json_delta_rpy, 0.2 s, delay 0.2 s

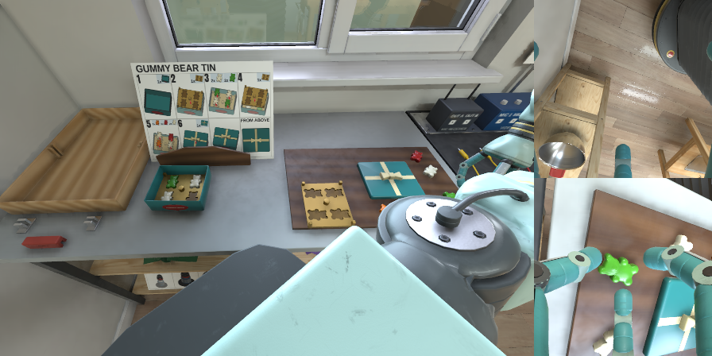R 14 -705 67, -10 49 -87, 76 60 25, 42, tips 0 -29 147, 25 14 147, -25 15 147. L 223 429 169, 0 0 -100, 30 -95 0, 142, tips 0 82 147, 71 -41 147, -71 -41 147. Base. Head -37 50. Camera 82 -48 527, 51 -39 -77, -61 -80 0

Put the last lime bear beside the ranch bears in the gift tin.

{"right": {"position": {"x": 7.2, "y": 4.3, "z": -9.1}, "rotation": {"roll": 0.1, "pitch": 0.1, "yaw": -0.3}}}
